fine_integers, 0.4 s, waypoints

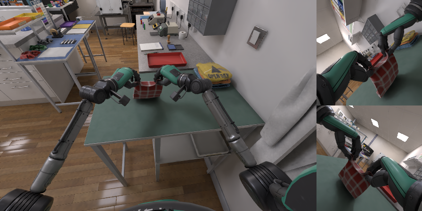R 583 -82 1064, 53 36 -77, 63 44 64, 0, tips 16 43 123, 22 55 125, 4 53 124, -13 49 122, -28 51 109. L 582 20 1068, 52 -37 -77, -62 45 -64, 0, tips 16 -42 123, 22 -57 125, 5 -56 125, -13 -51 122, -28 -54 109. Base. Head -8 45. Camera 92 -11 1422, 68 -10 -73, -14 -99 0
58331,-8153,106395,12406,23847,8608,0,1608,4298,12264,2231,5518,12550,373,5350,12432,-1273,4928,12193,-2788,5130,10938,58228,2011,106771,-12261,23946,-8687,0,1606,-4224,12278,2153,-5708,12488,489,-5639,12517,-1272,-5109,12199,-2776,-5363,10932,0,0,0,-1398,7849

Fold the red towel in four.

55289,-8187,103891,12407,23873,8578,0,1856,6551,11171,1959,3960,11913,449,4863,12227,-1273,4921,12192,-2781,5128,10939,55222,2072,104365,-12264,23962,-8673,0,1792,-6521,11176,2063,-4419,11927,494,-4787,12124,-1273,-5102,12200,-2775,-5358,10933,7,0,0,-1403,7849
